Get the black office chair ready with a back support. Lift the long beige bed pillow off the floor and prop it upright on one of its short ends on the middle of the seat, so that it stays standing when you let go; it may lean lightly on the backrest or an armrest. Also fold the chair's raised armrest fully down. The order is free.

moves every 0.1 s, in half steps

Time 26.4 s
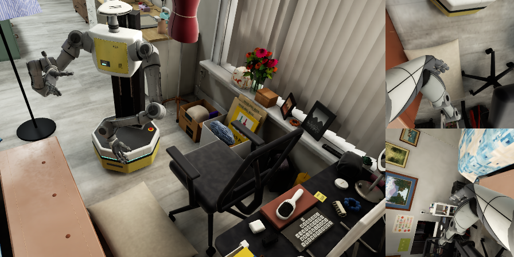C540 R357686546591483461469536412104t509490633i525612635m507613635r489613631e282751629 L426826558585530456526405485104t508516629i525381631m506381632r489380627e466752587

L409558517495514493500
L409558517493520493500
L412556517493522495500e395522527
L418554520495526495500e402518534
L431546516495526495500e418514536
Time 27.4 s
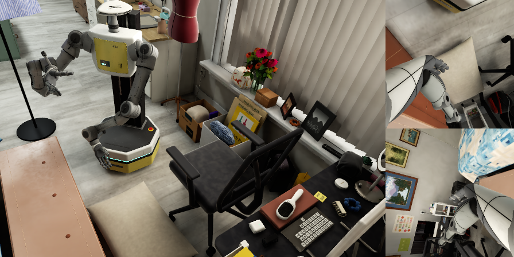C540 R357686546591483461469536412104t509490633i525612635m507613635r489613631e282751629 L394846563573517434513401489104t508517629i525381631m506380631r489380627e427762600

hold
hold
R502500502 L502500500
R502506502e502510500 L502506500e500508500
R502516502e502518500 L500514500e500518500
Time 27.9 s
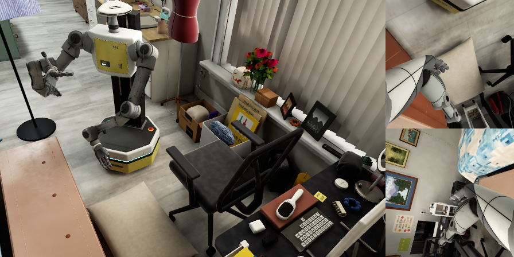C540 R357687546591483461469536412104t509490633i525612635m507613635r489613631e282752630 L394847563573517434513402488104t508517629i525381631m506380631r489380627e427763600

R502524500e500526498 L500524500e500526500
R504532501e500534498 L502532500e500534500
R504538503e500542500 L502540500e498540500
R502546502e501546504 L500546500e495544503
R502550502e501548508 L500550502e493546507
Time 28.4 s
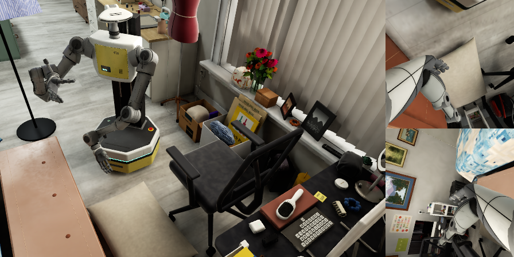C540 R357698546591483461469536412104t509490633i525612635m507613635r489613631e282762630 L393858563573517434513402488104t508517629i525381631m506380631r489380627e427772600

R502548502e501546506 L502548502e495544505
R504542503e500542502 L502542500e498542502
R504540501e500542500 L500540500e500542500
R502540500e500542498 L500540500e500542500
R502540502e502544500 L502542500e500542500
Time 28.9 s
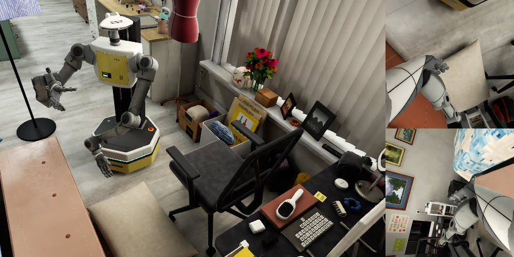C540 R357711546591483461469536412104t509490633i525612635m507613635r489613631e282774631 L394870563573517434513402488104t508517629i525381631m506380631r489380627e426784601

R502538502e500542498 L502538500e500540498
R502540502e500542500 L502540500e500542500
R502538500e500540498 L500538500e500542500
R502540500e500542500 L500540502e500542502
R504538503e500542500 L500540500e500542500
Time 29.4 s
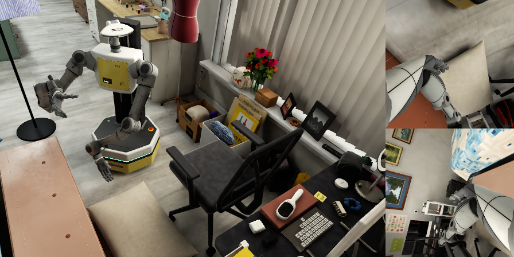C540 R357722546591482461469536412104t509490633i525612635m507613635r489613631e282785631 L394882563573517434513402488104t508517629i525381631m506380631r489380627e426795601

R504540503e500544500 L502542500e500544500
R502542502e500544500 L502542500e500544500
R502544500e500546502 L500542500e498544502
R502542500e500544502 L500542500e498542502
R502540502e502542500 L500542502e498542502
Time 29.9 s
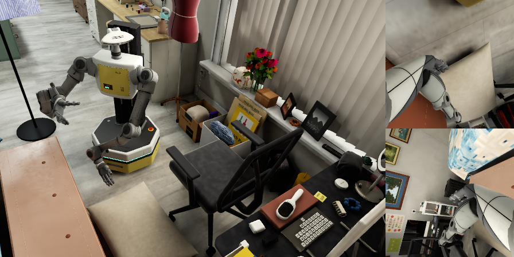C540 R357734546591482461469536412104t509490633i525612635m507613635r489613631e282797631 L394894563573517434512401488104t508517629i525381631m506380631r489380627e426807601

R502540502e500542500 L502540502e500542500
R502538502e500542498 L502538500e502542498
R502540500e500544500 L500542500e500542500
R502540500e500544500 L500542500e498544502
R502540500e500542500 L500540500e500542500
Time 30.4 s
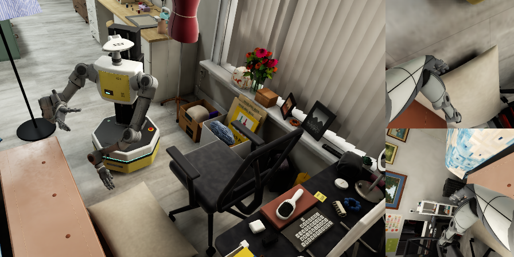C540 R357745546591482461469536412104t509490633i525612635m507613635r489613631e282808631 L394905563573517434513402488104t508517629i525381631m506380631r489380627e426819601

R504540503e500542500 L502540500e500542500
R502540502e500542500 L500540500e500542500
R502534502e501540496 L500534500e505542497
R502524500e501532492 L500524500e507534493
R502514500e501520494 L502514500e505522497
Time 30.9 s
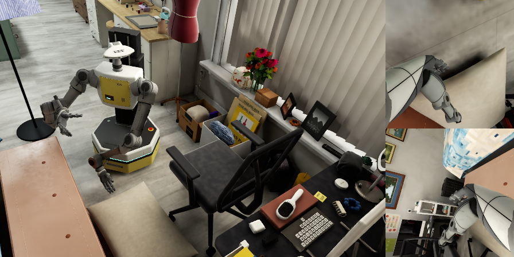C540 R357754546591482461469536412104t509490633i525612635m507613635r489613631e282819630 L394914563573517434513402488104t508517629i525381631m506380631r489380627e427829600

Re500508500 L500506502e500508500
hold
L500500500
hold
hold
L507512495496506499500
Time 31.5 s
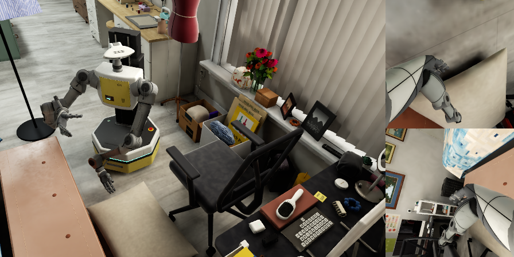C540 R357755546591483461469536412104t509490633i525612635m507613635r489613631e282820629 L394915563573517434512401488104t508517629i525381631m506380631r489380627e427830600

L514524488495512495500
L521536481493518493500
L526542474491522493500
L531540466491520493500
L536532463493516495500
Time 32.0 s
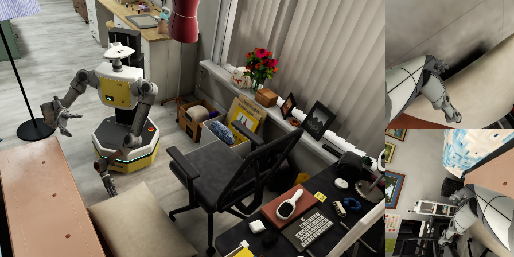C540 R357755546591483461469536412104t509490633i525612635m507613635r489613631e282820629 L399924557563507422505400494104t508517629i525381631m506380631r489380627e426834605

L537518457496510497500
L537506455
L530494462500502500500
L525488469
L520484475
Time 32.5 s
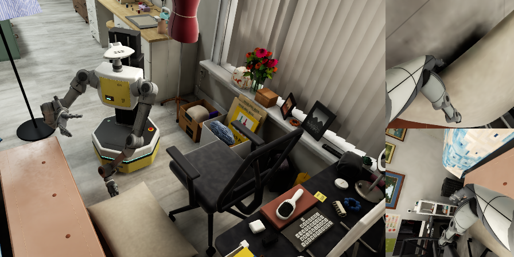C540 R357755546591483461469536412104t509490633i525612635m507613635r489613631e282820629 L407925546559505419503400496104t508517629i525380631m506380631r489380627e430833602

L517484478t500501499i500499499m500499499r500499500
L515490480
L515498482t500502499i500498499m500499499r500498499
L515504484t500502499i500498499m500498499r500498499
L512508486t500502499i500498498r500498498
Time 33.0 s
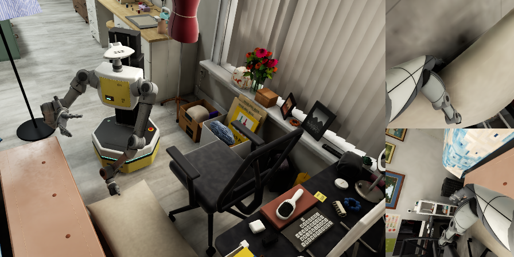C540 R357755546591483461469536412104t509490633i525612635m507613635r489613631e282820629 L412923540559505419503400496104t508519628i525379630m506379630r489378626e434832599

L508508489i500498499m500498499
L507504491t500501500m500499499r500499499
L505502495t500501500
hold
hold
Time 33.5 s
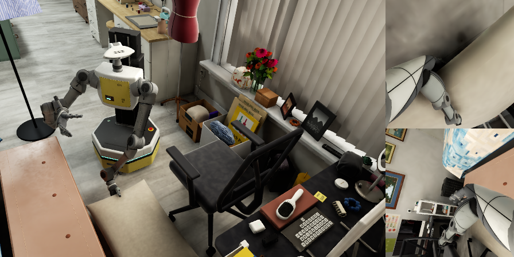C540 R357755546591483461469536412104t509490633i525612635m507613635r489613631e282820629 L413925538559505419503400496104t508521627i525377629m506377629r489376625e432832600

hold
hold
L502498500
L502500498
L502500498
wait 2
Lt500497502i500505503m500503502r500503502
Lt501495503i500507504m500505503r500504503
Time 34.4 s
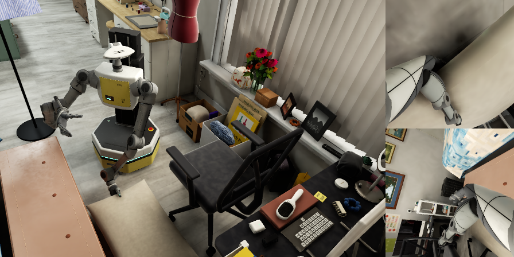C540 R357755546591483461469536412104t509490633i525612635m507613635r489613631e282820629 L413925538559505419503400496104t508520628i525377629m506377629r489377625e432832600

Lt500497501i500507504m500505503r500504503
Lt500500499i500506503m500505503r500505503
Li500506503m500505503r500505503
Lt500499501i500505502m500505503r500505503
Lt500496503i500505502m500505502r500505502
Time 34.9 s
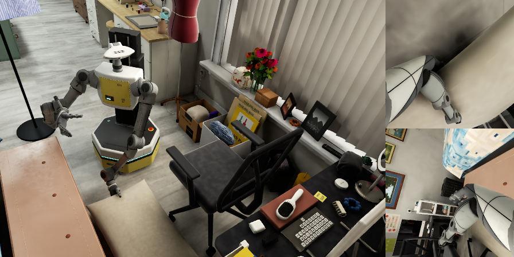C540 R357755546591483461469536412104t509490633i525612635m507613635r489613631e282820629 L413925538559505419503400496104t508518628i525388635m506386635r489384630e432832600

Li500504501m500505501r500506501
Lt500498501i500505500m500505500r500505500
Lt500500499m500505500r500505500
Li500503499m500505500r500505500
Li500498500m500505500r500506500
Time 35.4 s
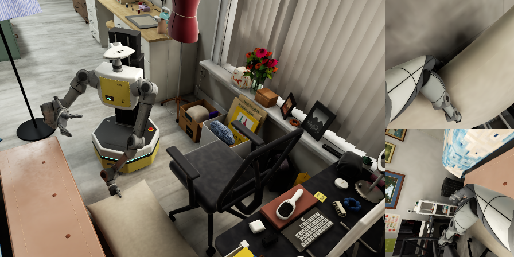C540 R357755546591483461469536412104t509490633i525612635m507613635r489613631e282820629 L413925538559505419503400496104t508517629i525394635m506393635r489393631e432832600

Lm500505500r500506500
Lm500505500r500506500
Lt500493502i500506501m500502500r500503500
Lt500480504i500514501m500505500r500503501
Lt500467505i499521502m500509500r500505501
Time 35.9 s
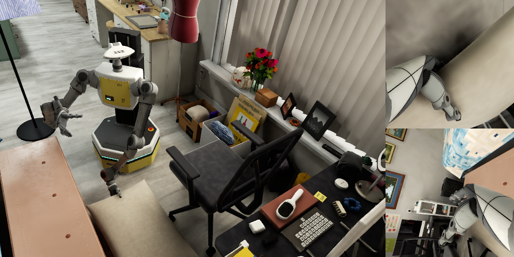C540 R357755546591483461469536412104t509490633i525612635m507613635r489613631e282820629 L413925538559505419503400496101t509513631i525395636m506395635r489397631e432832600

Lt500467504i499520502m500512500r500507501
Lt499468503i499523501m500515499
Lt499470502
Lt499471502
Lt498471501r500506500
Lt498472501r499506500
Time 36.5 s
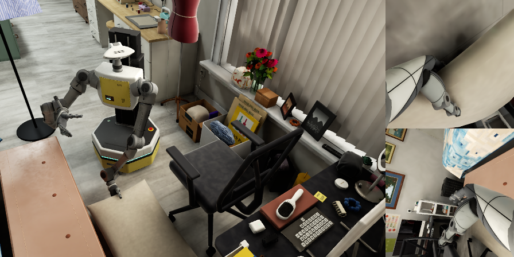C540 R357755546591483461469536412104t509490633i525612635m507613635r489613631e282820629 L413925538559505419502400496091t509507633i526399636m507400635r490401632e432832601

L502488500501500504500t498473501r499506500
L502468498505500507500t498474501r499507500
L505444493510500512500t498466503i498526498m499518498e565452429
L507420491514500514500t498466503r500507500
R502498502 L508400489516498515500t498465503i499524498m500516498
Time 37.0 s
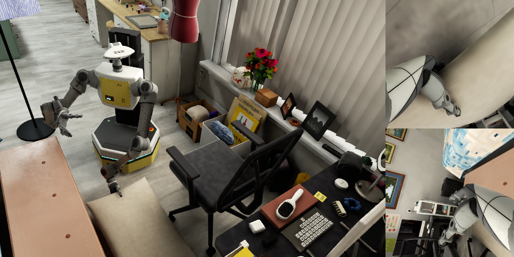C540 R357755546591483461469536412104t509490633i525612635m507613635r489613631e282820629 L414915537558514420509401489089t509508633i524402636m506403635r489404632e445823587

L508388489520498515500t498464503m500513499r500506500
R502498502 L510382489522500513500t498464503i499521499
L508380489522500513500t498463503e570418450
L508382489520498515500t497464503e563418457
L508384487520496515500t497464503e558420466
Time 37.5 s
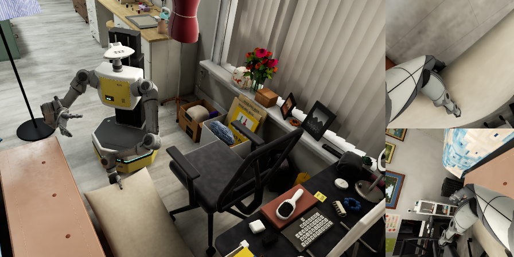C540 R357755546591483461469536412104t509490633i525612635m507613635r489613631e282820629 L416886535554536424521407471089t509508633i525403636m506404636r489405632e466802573

L510384487522498515500t497464503e555422474
L508384487520498515500t497465502e550420477
L508382485520498517500t496465502r500505500
L508382485520496517500t496465503
L508382485520496517500t496465503
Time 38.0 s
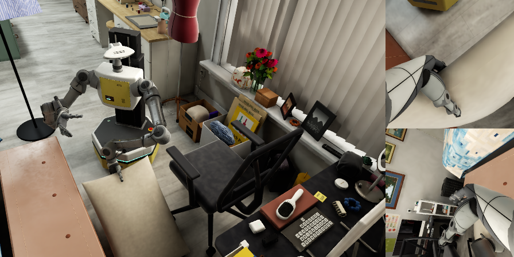C540 R357755546591483461469536412104t509490633i525612635m507613635r489613631e282820629 L419856532548557433532418453089t509508633i526403636m507403636r490405632e481780567

L508384487519496519500t496465503
L508384485519496519500t496466503
L510386485521496519500t496466503
L511386483523496520500t496466503
L511386483525494522500t496466503
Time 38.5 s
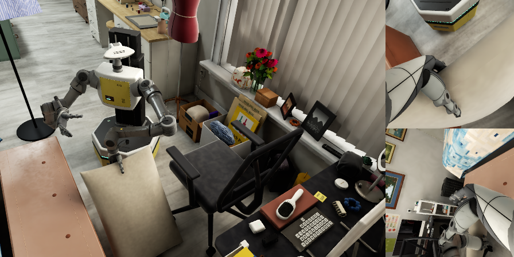C540 R357755546591483461469536412104t509490633i525612635m507613635r489613631e282820629 L421827528538575446543434439089t509508633i526403636m507404636r490405632e490761567

L511388481527494522500t496467503
L513392480527496522500t495467503
L513394480529496525500t495467503
L513396484531496525500t495467503e503458505
L508394487531496525500t495467503e496462501
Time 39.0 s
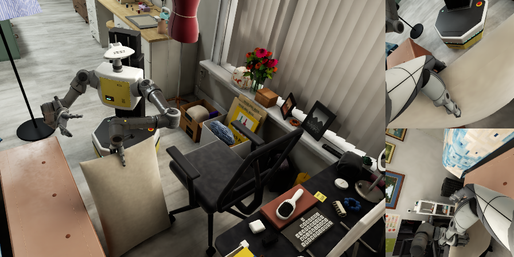C540 R358755546591483461469536412104t509490633i525612635m507613635r489613631e282820629 L424800524522592469554462425088t509509633i526404636m507404636r490405632e494747569

L505394493529494525500t495467503m499511499e492468499
L504394499527490522500t495467503e490466499
L503392507522484517500t495467503r500505500
L502388516516478515500t495467503
L501390522510474512500t495467503
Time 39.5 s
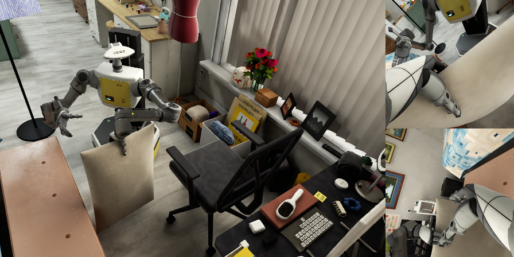C540 R357755546591483461469536412104t509490633i525612635m507613635r489613631e282820629 L424773526504600493567493427088t509509633i525404636m506404636r489405632e494738570

L498396526507470507500t495467503
L498402530506466503500t495467503e521456523
L497406532502464502500t495467503e524452528
L497410532500462500500t495467503e524454530
L497416532500462500500t495467503e522460530
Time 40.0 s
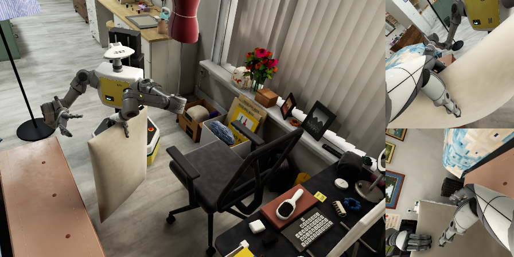C540 R358755546591483461469536412104t509490633i525612635m507613635r489613631e282820629 L424748534501600498587498451088t509509633i525404636m506404636r489405632e501726577

L498420530500466500500t495467503e518464527
L498430526500472500500t495467503e515470524
L497446520500478500500t495467503e509476518
L498464514500486500500t495467503
Lt495467503
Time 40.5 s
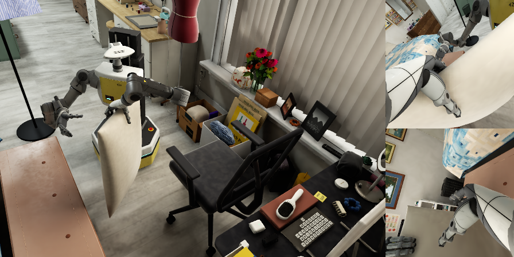C540 R357755546591483461469536412104t509490633i525612635m507613635r489613631e282820630 L424733539501600499596498474088t509509633i525404636m506404636r489405632e504719583

Lt495467503m500511499
L498494502498500500500t495467503
Lt495467503
Lt495467503
Lt495467503
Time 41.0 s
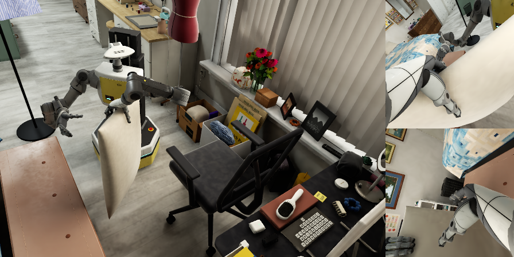C540 R358755546591483461469536412104t509490633i525612635m507613635r489613631e282820630 L424733539501600498597498474088t509509633i525404636m507404636r489405632e504718583

Lt495467503
L499494506t495467503
Lt495467503
Lt495467503
L498492502t495467503
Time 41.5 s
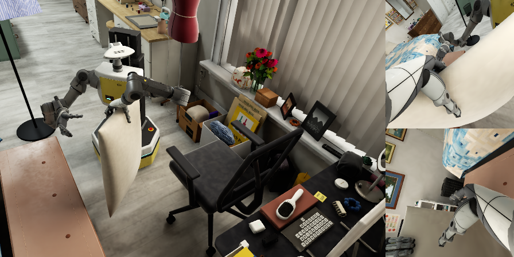C540 R358755546591483461469536412104t509490633i525612635m507613635r489613631e282820630 L424733540501600498597498474088t509509633i525404636m507404636r489405632e505718583

Lt495467503
Lt495467503
R500494502 L499490504t495467503
R500488502e500492500 L499484504t495467503e496490497
R500482502e500484502 L500476502t495467503e496482497
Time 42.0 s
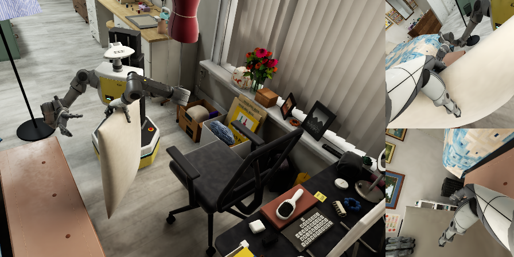C540 R358754546591483461469536412104t509490633i525612635m507613635r489613631e282819629 L423732540501600498597498474088t509509633i525404636m507404636r490405632e505718583

R499476504e500478502 L500470502t495467503e496476497
R499470504e500474502 L499464504t495467503e496470497
R500464502e500466500 L499458504t495467503e496464497
R500456502e500460500 L499452504t495467503e494460497
R498452502e500456498 L500448502t495467503i499521499e495458495
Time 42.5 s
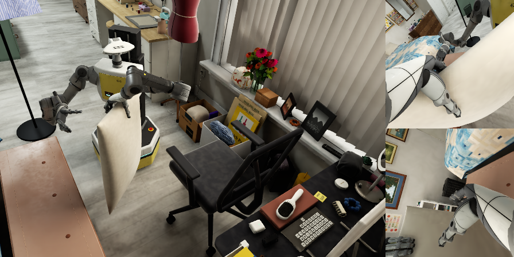C540 R358745546591483461469536412104t509490633i525612635m507613635r489613631e282810629 L424724540501600498597498474088t509509633i525404636m507404636r489405632e505709583

R498446502e501452496 L498442502t495467503e493454495
R499446504e501452496 L498442502t495467503e493452495
R499448504e501454496 L499444504t495467503e494452497
R500454502e500458498 L499448504t495467503e494456497
R500458502e500460500 L500450502t495467503e495460495
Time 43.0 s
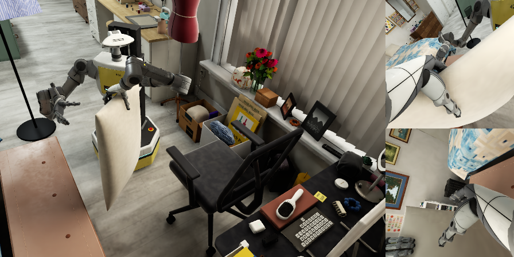C540 R357732546591483461469536412104t509490633i525612635m507613635r489613631e282798628 L424710540501600498597498474088t509509633i525404636m507404636r490405632e504697583

R500460502e500462502 L498456502t495467503e497460495
R499458504e500460502 L499454504t495467503e496458497
R499456504e500460500 L499450504t495467503e496458497
R500456502e500460500 L499452504t495467503e495460495
R500458502e502462502 L497454504t496467503e497460495
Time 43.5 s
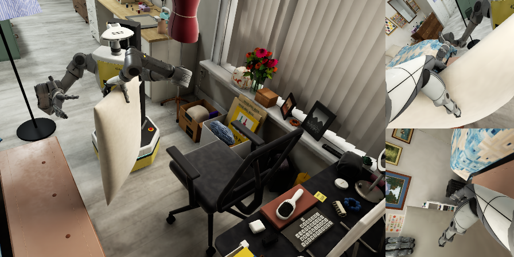C540 R358721546591483461469536412104t509490633i525612635m507613635r489613631e281787628 L424699540501600498597498474088t509509633i525404636m507404636r490406632e504686583

R500456502e502460502 L498452502t496467503e497458495
R497454504e500456500 L500448502t496467503e494454497
R497456504e500458500 L499450504t496467503e494458497
R499458504e500460500 L499452504t496467503e496460497
R500458502e502460500 L499454504t496467503e495460495
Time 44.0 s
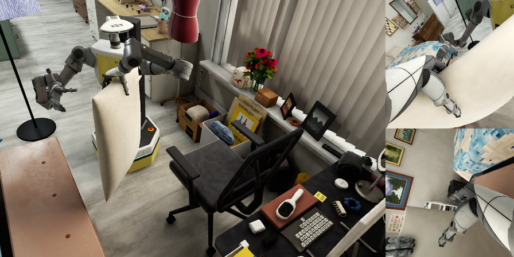C540 R357710546591483461469536412104t509490633i525612635m507613635r489613631e281775628 L424688540501600498597498474088t509509633i525404636m507404636r490406632e504674583

R500454502e500458498 L499450504t496467503e495458495
R499454504e500458500 L497450504t496467503e495458495
R499456504e500460502 L497452504t496467503e494456497
R500460502e502462502 L499454504t496467503e496458497
R500456502e500458500 L500450502t496467503e495458495
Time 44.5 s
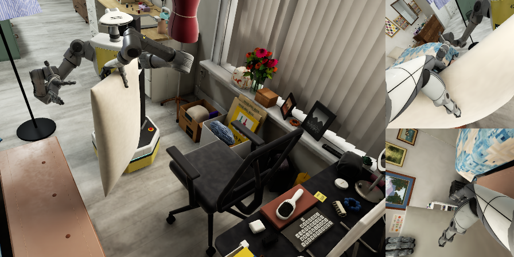C540 R358698546591483461469536412104t509490633i525612635m507613635r489613631e282764628 L423677540501600498597498474088t509509633i525404636m507404636r490406632e504663583

R499456504e500458500 L500450502t496467503e495458495
R497454504e500458500 L497450504t496467503e495458495
R497456504e502460500 L497452506t496467503e496458497
R500456502e502458500 L499452504t496467503e494458497
R500456502e500458500 L499450504t496467503e495456495
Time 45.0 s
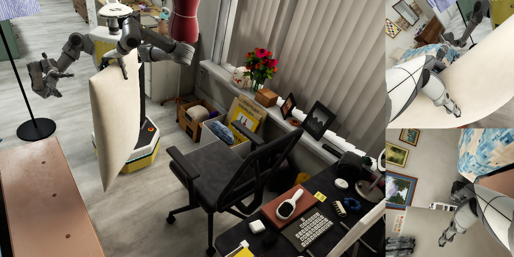C540 R358687546591483461469536412104t509490633i525612635m507613635r489613631e282753628 L423665540501600498597498474088t509509633i525404636m507404636r490406632e504651583

R499454504e500458500 L499450504t496467503e495456495
R499454504e500458500 L497450504t496467503e495456495
R499454504e500456498 L499448504t496467503e495456495
R497456504e500458500 L499450504t496467503r500505500e495458495
R497456504e500460500 L499452504t496467503e495458495
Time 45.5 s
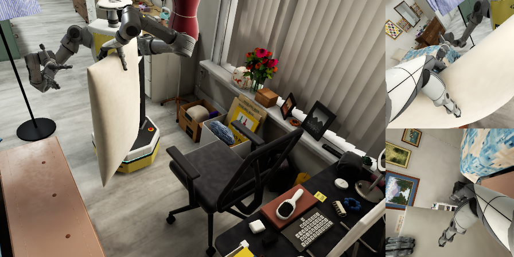C540 R358675546591483461469536412104t509490633i525612635m507613635r489613631e281741628 L424654540501600498597498474088t509509633i525404636m507404636r490406632e504640583

R500456502e502460498 L497452504t496467503e495458495
R500458502e502460500 L497452504t496467503e495458495
R499456504e500458500 L499450504t496467503e495458495
R499456504e500458500 L499452504t496467503e495458495
R499456504e500460500 L499452504t496467503e495458495
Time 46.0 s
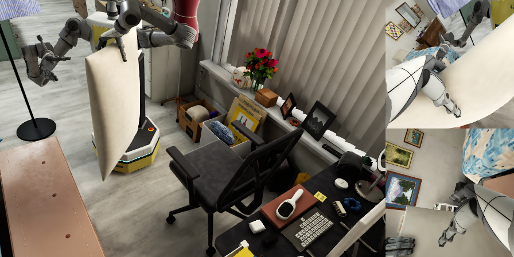C540 R358664546591483461469536412104t509490633i525612635m507613635r489613631e281730628 L424642540501600498597498474088t509509633i525404636m507404636r490406632e504629583

R499460504e502462502 L499456504t496467503e495460495
R497464504e501464506 L497460504t496467503e497462495
R497472504e501470508 L497466504t496467503e497466495
R499478504e501478504 L499472504t496467503e496476497
R499484504e502486500 L499480504t496467503e496488497
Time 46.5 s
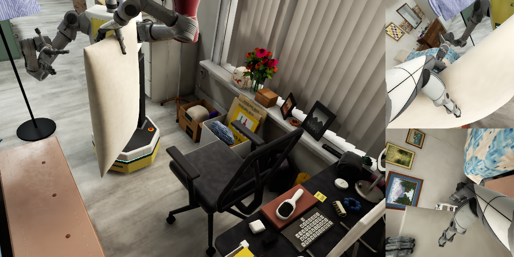C540 R358656546591483461469536412104t509490633i525612635m507613635r489613631e282721630 L424634540501600498597498474088t509509633i525404636m507404636r490406632e505619583

R500490502 L499486504t496467503e495494495
Lt496467503e493498495
Lt496467503
Lt496467503
Lt496467503
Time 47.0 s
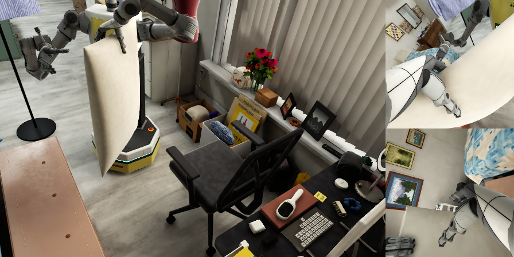C540 R358655545591483461469536412104t509490633i525612635m507613635r489613631e282720630 L424634540501600498597498474088t509509633i525404636m507404636r490406632e505619583

Lt496467503
L510488500500496500500t496467503
L529480494500488500500t496467503
L553472486500480500500t496467503
L574464481498474500500t496467503
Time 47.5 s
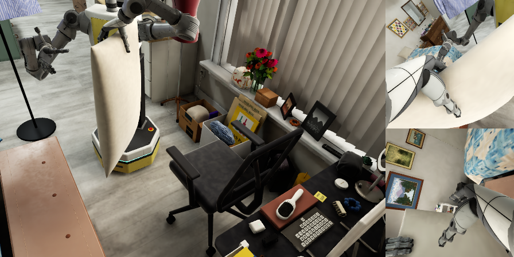C540 R357655545591483461469536412104t509490633i525612635m507613635r489613631e282720630 L430631537501600499598499482088t509509633i526404636m507404636r490406632e508618586

L587460475498470498500t496467503e525488532
L593458472500466498500t496467503e522486530
L595456472500464498500t496467503e518488527
L595456474500464498500t496467503e515490524
L599458476498464498500t496467503e515492524
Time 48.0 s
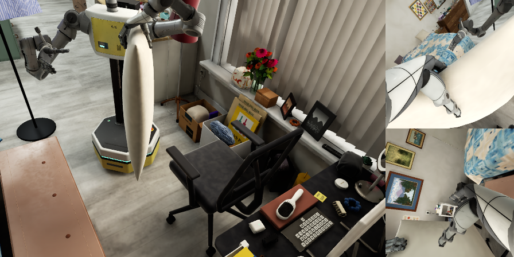C540 R358655545591483461469536412104t509490633i525612635m507613635r489613631e282720630 L455622529501600500599499513088t509509633i525405636m507404636r490406632e515616595

L600462479498464498500t496467503e513492522
L602466483500462498500t496467503e511494520
L603468487500462498500t496467503e509494518
L603470487500462498500t496467503e507494519
L603472489500462498500t496467503
